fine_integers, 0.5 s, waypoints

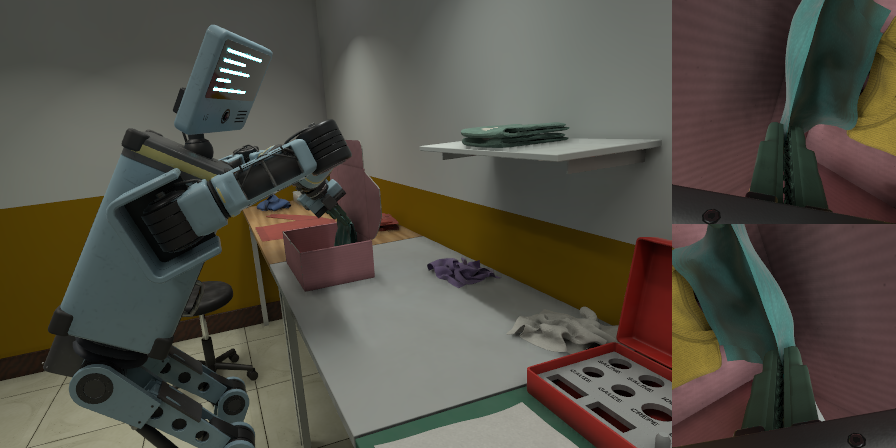R 519 85 168, 59 8 -81, 81 -8 58, 3. L 517 194 167, 59 -8 -80, -81 -5 -59, 4. Base. Camera 152 -1118 466, 26 94 -24, 95 -29 -10
51874,8505,16754,19470,18471,7182,286,51683,19378,16708,-19131,18642,-7050,352,0,0,0

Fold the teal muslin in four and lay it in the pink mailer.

51203,8570,14628,19594,18555,7054,511,51041,19452,14602,-19249,18756,-6916,549,-1,-15,0
